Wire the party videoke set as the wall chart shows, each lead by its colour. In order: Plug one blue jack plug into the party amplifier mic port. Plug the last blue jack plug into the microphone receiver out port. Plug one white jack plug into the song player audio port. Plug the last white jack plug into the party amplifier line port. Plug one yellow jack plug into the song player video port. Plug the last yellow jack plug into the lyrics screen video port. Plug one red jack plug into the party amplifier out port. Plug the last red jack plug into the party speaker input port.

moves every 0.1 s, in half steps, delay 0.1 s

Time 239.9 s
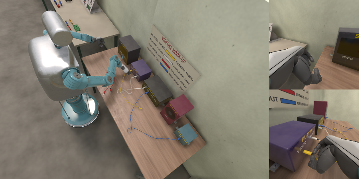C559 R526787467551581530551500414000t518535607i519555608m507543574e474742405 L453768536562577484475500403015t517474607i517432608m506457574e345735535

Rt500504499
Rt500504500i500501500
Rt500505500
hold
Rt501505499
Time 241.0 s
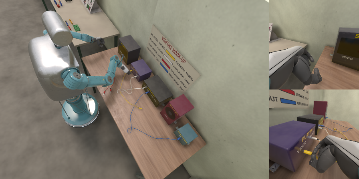C559 R526787467551581530551500414000t517539606i519556608m507543571e474742405 L453768536562577484475500403015t517474607i517432608m506457574e345735535

Rt501505498m500500497
Rm500500497
Rm500500497
Rm500500497
Rm500500497
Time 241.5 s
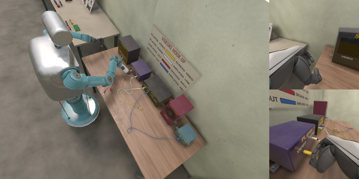C559 R526786467551581530551500414000t518539606i519556608m507543567e474742405 L453768536562577484475500403015t517474607i517432608m506457574e345735535

Rm500501498
hold
R502500502m500501499
R505500505
R509498506
R514498508t501505497i501495497
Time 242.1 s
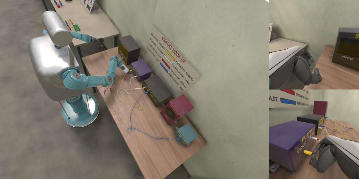C559 R527787467551581530551500414000t517540606i519556608m507544563e474742405 L452768536562577484475500403015t517474607i517432608m506457574e345735535

R516496509t501506497i501494497
R518496511t502507497i501493497
R523496514t502508496i501492496
R523496514i502491496
R523496514t503509496i502490496
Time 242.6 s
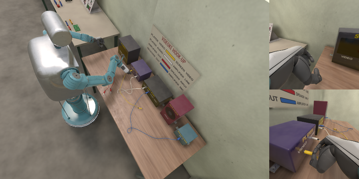C559 R527787467550581529550500414000t516540605i518557607m507545563e474741406 L452767536562577484475500403015t517474607i517432608m506457574e345735535

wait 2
R525494515
R528494517
R528494519
R530494519
R525498513
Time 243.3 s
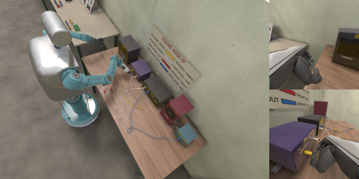C559 R528786468551581529550500413000t516540606i519557606m507545563e474741407 L452767536562577484475500403015t517474607i517432608m506457574e345735535

hold
hold
R513500506
R504502499t502505497i501495498m500500502
R502504498t501496499i499503500m500499507
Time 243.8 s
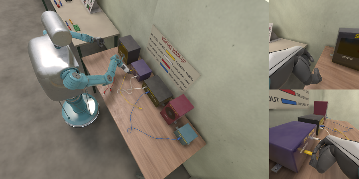C559 R528786468551581530550500414000t516539606i519556607m507545563e473741407 L452767536562577484475500403015t517474607i517432608m506457574e345735535

Rt501490501i499509501m500498508
Rt501489501i499510501m499500506
Rt500489502i499507501m499501504
R498498500t500496500m500501503
hold
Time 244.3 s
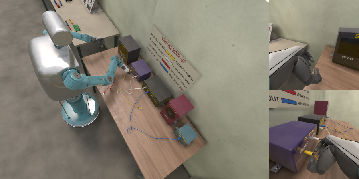C559 R528787468551581530551500414013t517527607i518566608m506544572e474741406 L453768536562577484475500403015t517474607i517432608m506457574e345735535

R498498498t500501499
Rt500501500i500499500
hold
hold
R491482494t500498500i500502500 L514504479500500502500
R479464484500498500500 L530508454500498502500
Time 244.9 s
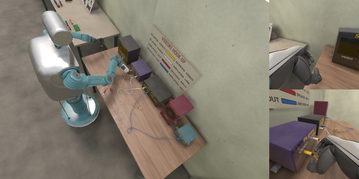C559 R528786468551581530551500414012t518528607i517566608m507544574e474741406 L453768536562577484475500403015t517474607i517432608m506457574e345735535

R475454466500492500500 L546510430501498504500
R476450450502484500500 L555512414501498506500e586566459
R484460430502474500500e540508390 L559514405501498506500e596560451
R495474413502464498500 L559514405501498506500e597552443
R502482406502458498500 L559514405501496506500e596542439
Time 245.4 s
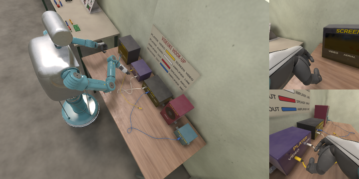C559 R522775457547580537561501421015t517526606i517568608m507544574e480744389 L464771517559579486477500403015t517474607i517432608m506457574e363750525

R504484405502456498500 L559514405501496506500
R504484405504458497500 L559514407501498506500
R504484407504458497500 L559514407501498506500
R506484407504456497500e490422345 L559514405501498506500e584506429
R507486409504458499500e480404357 L558514409501498506500e577496432
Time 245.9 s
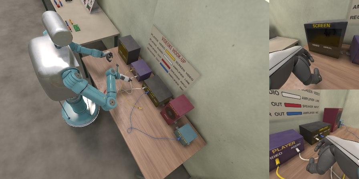C559 R522770433531578554587500450015t518526606i517568608m507544574e484737347 L480775492555583488480500402015t517474607i517432608m506457574e388759506

R504490428502466500500 L545510428501498504500e558494442
R503492451502476500500 L529506452500498502500
R501496475 L514504477
R503498493500496500500 L505502493
hold
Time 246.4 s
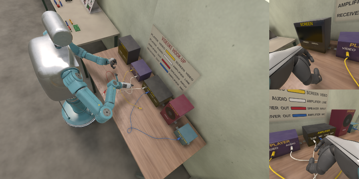C559 R522768416516576562597500475015t518526606i517568608m507544574e479719322 L490777475552585490482500402015t517474607i517432608m506457574e401758493

hold
hold
hold
R500500500
L500502502
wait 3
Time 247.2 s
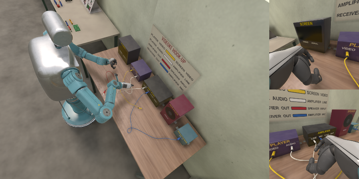C559 R522768417516577562597500476015t518526606i517568608m507544574e479719322 L490778475552585490481500402015t517474607i517432608m506457574e401758493

B500498500
B500493500
B499484500
B498475500
B498467500
B498459500
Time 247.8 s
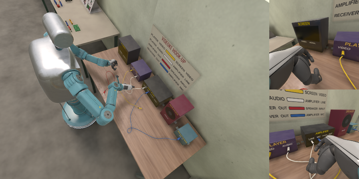C559 R525768411516577562597500476015t518526606i517568608m507544574e482719316 L493778470552585490481500402015t517474607i517432608m506457574e404758487

B497453500
B496447500
B496442500
B497438501
B497436501
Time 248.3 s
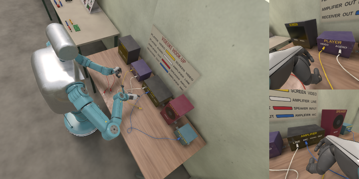C559 R537767386516577562597500476015t518526606i517568608m507544574e494719292 L506777445552585490481500402015t517474607i517432608m506457574e417758463

L500500500 B496434500
B495432500
B496432500
B496433500
B496436500
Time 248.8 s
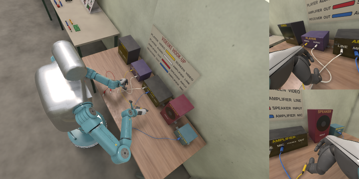C559 R555768353516577562597500476015t518526606i517568608m507544574e512718259 L523777412552585490482500402015t517474607i517432608m506457574e434758429

B496440500
B497444500
B497448500
B497454500
B498462500
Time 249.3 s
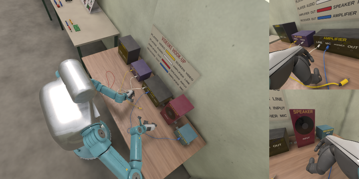C559 R570768324515577562597500476015t518526606i517568608m507544574e527718229 L538778382552585490482500402015t517474607i517432608m506457574e449758400

B498469501
B498477501
B499485500
hold
hold
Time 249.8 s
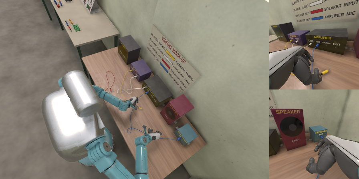C559 R577768309515577562597500476015t518526606i517568608m507544574e534718215 L545777368552585490482500402015t517474607i517432608m506457574e456758386

hold
hold
hold
hold
hold
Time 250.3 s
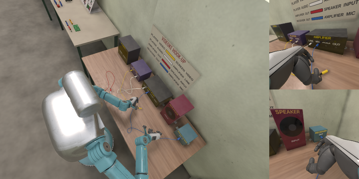C559 R577768310515577562597500476015t518526606i517568608m507544574e534719215 L545777368552585490482500402015t517474607i517432608m506457574e456758386

L500516502
L502528502
L500524502
L500510502
hold
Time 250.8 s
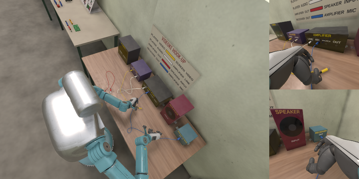C559 R577768310515577562597500476015t518526606i517568608m507544574e534719215 L546782369552585490482500402015t517474607i517432608m506457574e455759385

hold
hold
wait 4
L514512497500498500500
L529528494500496500500
L539548492500496500500
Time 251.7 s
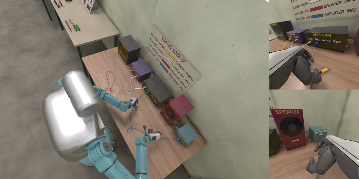C559 R577768310516577562597500476015t518526606i517568608m507544574e534719215 L547783369552585490482500402015t517474607i517432608m506457574e456759385

L539560492500496500500e529486482
L527556495e528482497
L514540497500498500500e520486506
L504522499e512492508
L500510500e506494509
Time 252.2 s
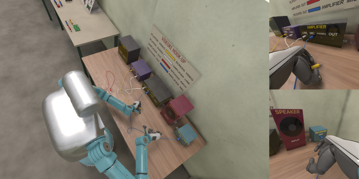C559 R577768310515577562597500476015t518526606i517568608m507544574e534719215 L555796367553585492485500401015t517474607i517432608m506457574e462755381

hold
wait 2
Li500499500
hold
L500502500
hold
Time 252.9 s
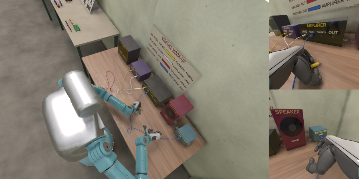C559 R577768310516577562597500476015t518526606i517568608m507544574e534719215 L555797367552585492486500401015t517474607i517432608m506457574e463754382

hold
Lt500495500i500505500
hold
Li500505500
Li501505500
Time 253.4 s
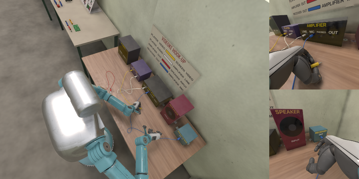C559 R577768310515577562597500476015t518526606i517568608m507544574e534719215 L555797367552585492486500401010t518471606i517435608m506457574e463754382

Li501505500
Lt500498500i501505500
Lt500497500i501505500
Lt499496500i500505500
Li500505500
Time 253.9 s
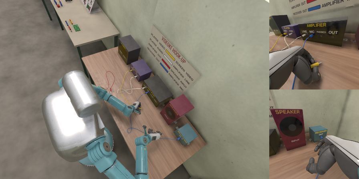C559 R577768310515577562597500476015t518526606i517568608m507544574e534719215 L555797367552585492485500401003t518468606i519442608m506457574e463754382

Lt500500499i500501499
Lt501497498i501504497m500500498
Lt501493496i502507495m500500497
Lm500500497
Lt500497498i500503498m500500497
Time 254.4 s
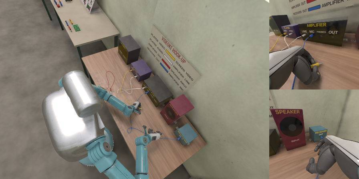C559 R577768310515577562597500476015t518526606i517568608m507544574e534719215 L555797367552585492486500401000t518466606i519445607m506456572e463755382

Lt500498499m500500497
L502502500i500503499m500500497
Lm500500497
Lm500500497e505494507
Lt500497498i501504498m500500497
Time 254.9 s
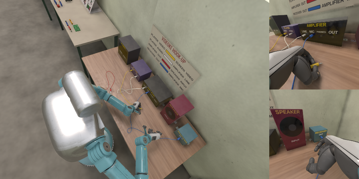C559 R577768310516577562597500476015t518526606i517568608m507544574e534719215 L555797367552585492486500401000t518466606i519445607m506456568e463754382

Lt500496497i501505497m500500497
Lt500497498i500504498m500499498
Lt500498499m500499498
hold
Lt500497498
